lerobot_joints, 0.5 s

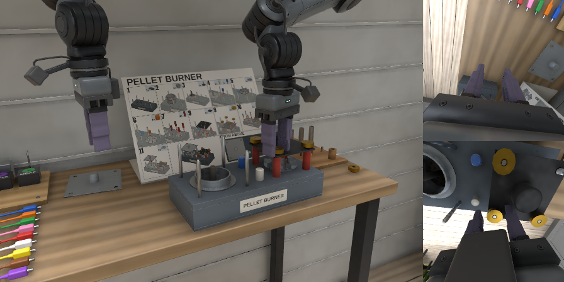R joints 60 22 -112 120 -75 -40 168, 207 -87 130, 0 0 -100, 34 -94 0, 44. L joints 81 63 -122 132 -61 -29 70, 258 279 187, 0 0 -100, 99 12 0, 36. Torso joints 663. Base. Camera -367 312 373, 88 -37 -31, -40 -92 -3
{"right_j1.pos": 60.4, "right_j2.pos": 22.2, "right_j3.pos": -111.6, "right_j4.pos": 119.9, "right_j5.pos": -74.9, "right_j6.pos": -40.0, "right_j7.pos": 168.0, "right_grip.pos": 47, "left_j1.pos": 80.8, "left_j2.pos": 62.5, "left_j3.pos": -121.9, "left_j4.pos": 132.1, "left_j5.pos": -60.7, "left_j6.pos": -28.9, "left_j7.pos": 70.0, "left_grip.pos": 38, "t1.pos": 662.6, "forward.pos": 0.0, "left.pos": 0.0, "turn_left.pos": 0.0}

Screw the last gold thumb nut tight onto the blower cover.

{"right_j1.pos": 66.6, "right_j2.pos": 19.5, "right_j3.pos": -116.7, "right_j4.pos": 122.3, "right_j5.pos": -72.0, "right_j6.pos": -36.8, "right_j7.pos": 150.9, "right_grip.pos": 47, "left_j1.pos": 80.8, "left_j2.pos": 62.5, "left_j3.pos": -121.9, "left_j4.pos": 132.0, "left_j5.pos": -60.7, "left_j6.pos": -28.9, "left_j7.pos": 69.9, "left_grip.pos": 38, "t1.pos": 662.8, "forward.pos": -0.1, "left.pos": 0.0, "turn_left.pos": 0.0}
